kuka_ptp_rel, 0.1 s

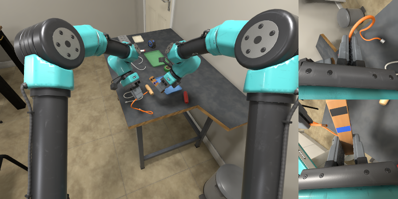R joints -15 41 93 22 44 125, 631 -42 959, 0 58 -82, 81 -47 -34, 21. L joints -12 46 87 20 77 -32, 570 69 957, -52 -50 -70, 42 56 -71, 4. Camera 49 2 1500, 67 2 -74, 3 -100 0

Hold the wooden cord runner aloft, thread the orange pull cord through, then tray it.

R: PTP_REL {A1 -0.24, A2 0.21, A3 -0.20, A4 0.00, A5 -0.07, A6 0.22}
R: GRIP(0.5)
L: PTP_REL {A1 1.09, A2 0.12, A3 -1.39, A4 2.55, A5 2.88, A6 1.09}
L: GRIP(0.0)
